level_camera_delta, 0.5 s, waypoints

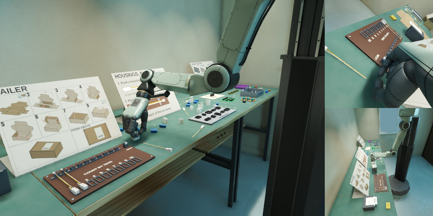R -110 352 836, -1 100 -2, -54 -2 -84, 0, tips 22 43 129, 25 69 131, 8 53 90, -13 48 80. Base. Camera 1157, 0 26 96, 100 2 0

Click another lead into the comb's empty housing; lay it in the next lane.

R514509490500510500500t501500500i500500500m500500500r500500500 B500500500
